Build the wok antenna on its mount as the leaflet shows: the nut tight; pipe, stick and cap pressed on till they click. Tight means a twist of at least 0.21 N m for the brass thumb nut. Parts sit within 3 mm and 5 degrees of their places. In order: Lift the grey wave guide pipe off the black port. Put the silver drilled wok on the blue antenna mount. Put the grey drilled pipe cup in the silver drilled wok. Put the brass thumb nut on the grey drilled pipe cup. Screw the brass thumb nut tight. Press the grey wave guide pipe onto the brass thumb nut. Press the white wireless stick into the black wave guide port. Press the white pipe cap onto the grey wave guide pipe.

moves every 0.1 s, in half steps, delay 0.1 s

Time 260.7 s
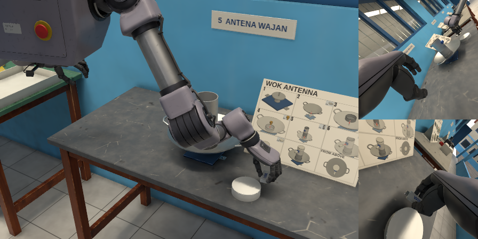C529 R566698505500600500595500468017t515531624i522564625m505563625r488561622l470558610e497616448 L399644596549584524413550501050t515485624i523421625m505421625r486421622l465420609e308617519

B468553467
B472545471
B478536477
B484525484
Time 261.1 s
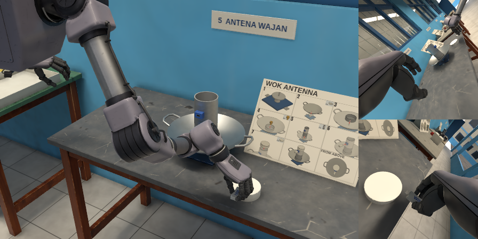C529 R541698486500600500591500459017t515531624i522564625m505563625r488561622l470558610e470616436 L383644591551584519414550509050t515485624i523421625m505421625r486421622l465420609e287617523

B491513492
hold
hold
hold
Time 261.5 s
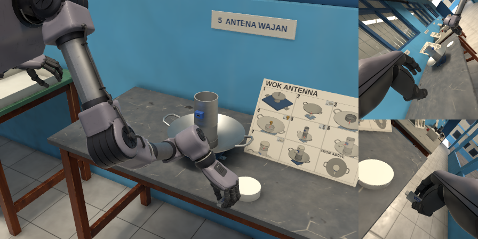C529 R536698482500600500590500457017t515531624i522564625m505563625r488561622l470558610e465616434 L380644590551584518414550511050t515485624i523421625m505421625r486421622l465420609e284617524

hold
hold
hold
R497496506
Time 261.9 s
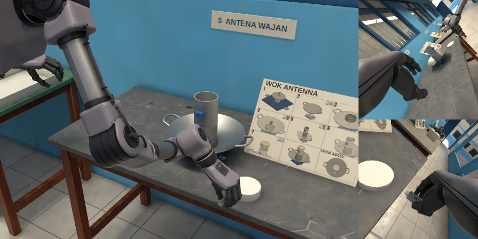C529 R536698482500600500590500457017t515531624i522564625m505563625r488561622l470558610e465616434 L380644591551584518414550511050t515485624i523421625m505421625r486421622l465420609e284617524

R483482533
R470464566
R460454587
R460454587
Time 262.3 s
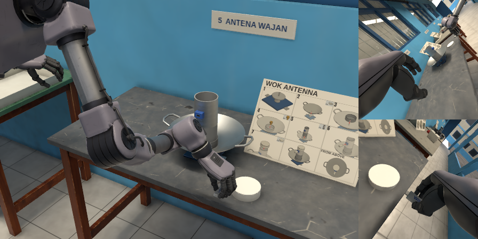C529 R531691493500600500590500457017t515531624i522564625m505563625r488561622l470558610e462620439 L380644591551584518414550511050t515485624i523421625m505421625r486421622l465420609e284617524

R460454585
R460452585500502500500
R460452587
R460454587
